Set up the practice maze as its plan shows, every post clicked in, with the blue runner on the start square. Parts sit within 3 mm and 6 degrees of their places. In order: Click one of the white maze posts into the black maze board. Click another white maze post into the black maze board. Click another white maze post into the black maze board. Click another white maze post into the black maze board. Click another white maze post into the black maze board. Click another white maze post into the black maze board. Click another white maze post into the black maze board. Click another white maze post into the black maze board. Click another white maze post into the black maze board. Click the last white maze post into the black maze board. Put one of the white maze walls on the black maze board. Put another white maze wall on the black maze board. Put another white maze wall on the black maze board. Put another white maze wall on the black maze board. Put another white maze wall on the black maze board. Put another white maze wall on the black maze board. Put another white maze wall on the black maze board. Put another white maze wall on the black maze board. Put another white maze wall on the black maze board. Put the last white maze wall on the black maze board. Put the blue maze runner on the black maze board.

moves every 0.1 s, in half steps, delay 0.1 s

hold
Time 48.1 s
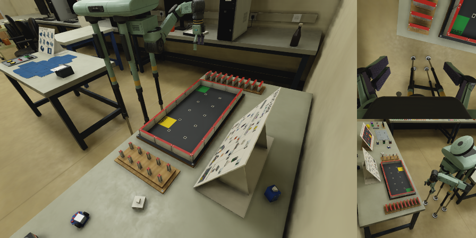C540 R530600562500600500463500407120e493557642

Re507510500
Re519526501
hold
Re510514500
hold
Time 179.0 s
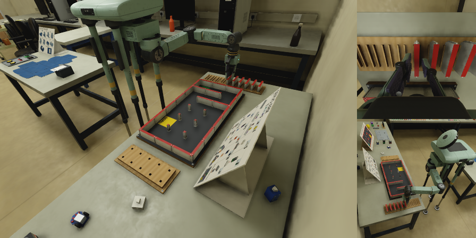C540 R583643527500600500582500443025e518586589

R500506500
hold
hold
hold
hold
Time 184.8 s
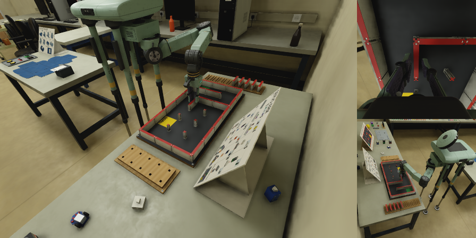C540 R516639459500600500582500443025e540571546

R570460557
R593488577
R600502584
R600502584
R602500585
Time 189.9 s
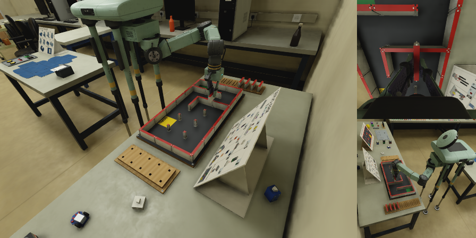C540 R539629448500600501582500443011e541570541

R426500395
R433502407
R454510436
R476518464
R492516487
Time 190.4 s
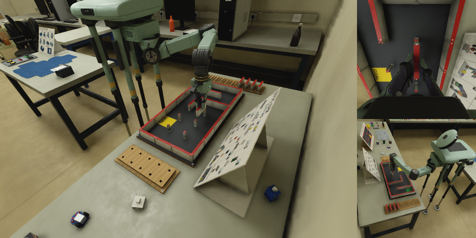C540 R523630425500600501582500443011e541568514

hold
R500502500
hold
hold
hold
hold
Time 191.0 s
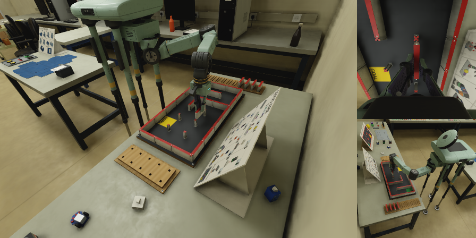C540 R522632424500600500582500443011e541569512

R501504503
R501516503
R500526500
R500536500
R500542500
R501540498
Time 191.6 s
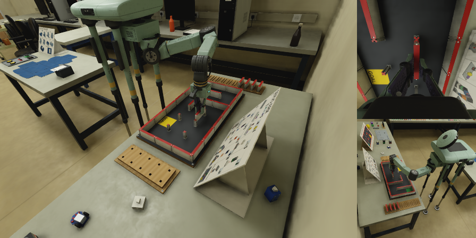C540 R522637424500600501582500443011e542572512

R501532498
R500518500
hold
hold
R500500500
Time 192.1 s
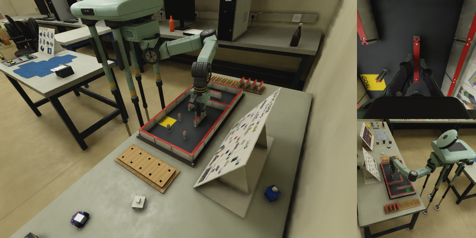C540 R522643424500600500582500443011e542574512

hold
hold
hold
R500500500500500500514
hold
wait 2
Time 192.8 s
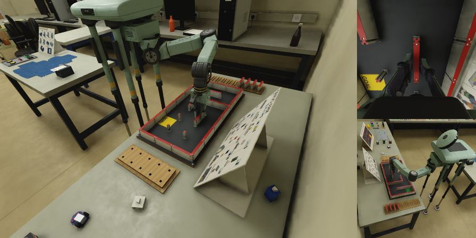C540 R522643424500600500582500443023e542574512

R500496500
R500484500
R507466507
R524446526
R545444552
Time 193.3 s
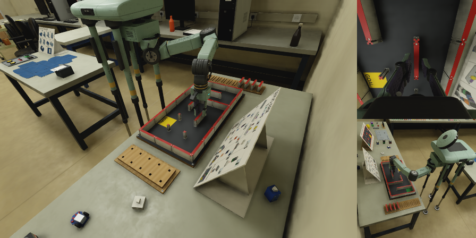C540 R523638425500600500582500443025e542573513

R566470578
R582492596
R590500603
R590500603
R591500605
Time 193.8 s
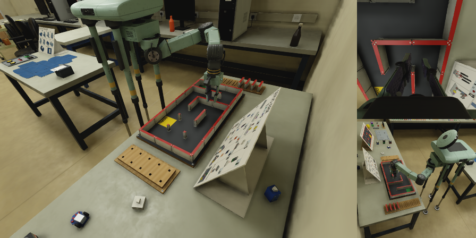C540 R543632448500600500582500443025e542570535

R588500602
R588502602
R588502605
R588500602
R591500605
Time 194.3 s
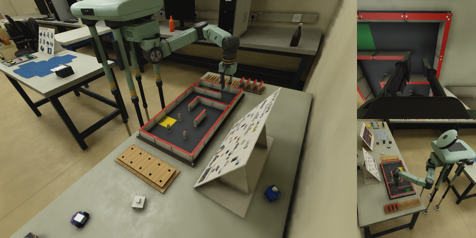C540 R566632475500600500582500443025e536573559

R590500603
R588500602
R588500605
R588502602
R582510593
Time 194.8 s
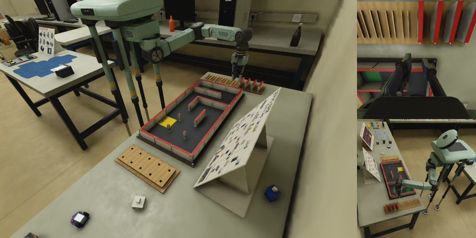C540 R590632503500600500582500443025e531576570

R564518574
R537528542
R514530514
R502520501
R500506500
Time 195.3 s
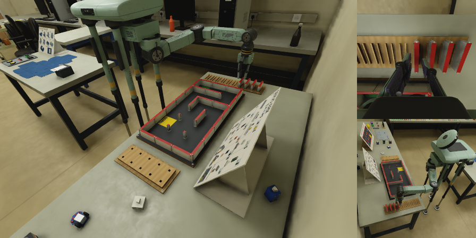C540 R601638516500600500582500443025e531580572

R500500500
hold
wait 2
R501514498
R501528498
R500538500
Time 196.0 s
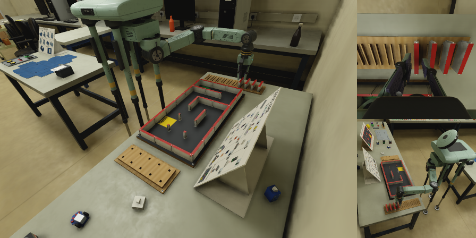C540 R601640515500600500582500443025e531581572

R500534500500500500475
R500522500
hold
hold
hold
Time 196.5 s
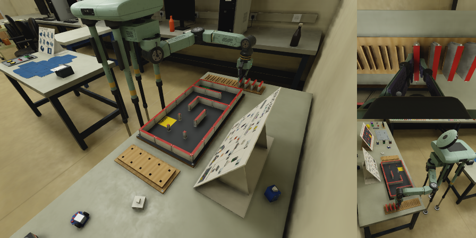C540 R601646515500600500582500443012e531584573

hold
hold
hold
R500498500
R500484500
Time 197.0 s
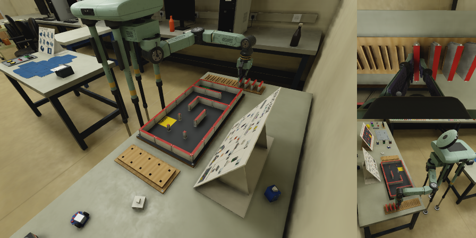C540 R601646515500600500582500443011e531584573

R498464499
R495432497
R485414490500504500500
R450432467500518500500
R415466440500532500500
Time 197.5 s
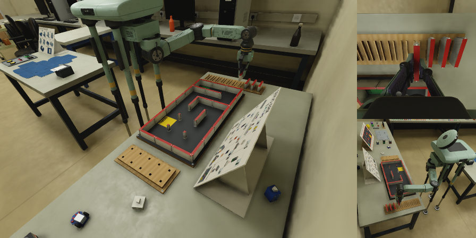C540 R599631514501600500581499441011e530578572

R395492427501540503500
R388498423501544503500
R388502423501544503500
R390502424499544502500
R388502423499544502500
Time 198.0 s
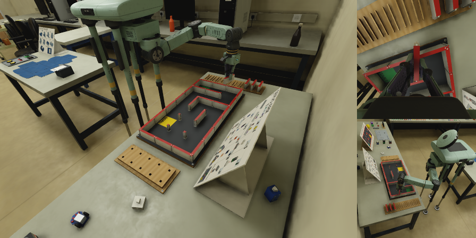C540 R571629495501600501555500416011e528574574

R387502421499544502500
R389500421501544503500
R389502421501544503500
R389502421499544502500
R388500423498544503500
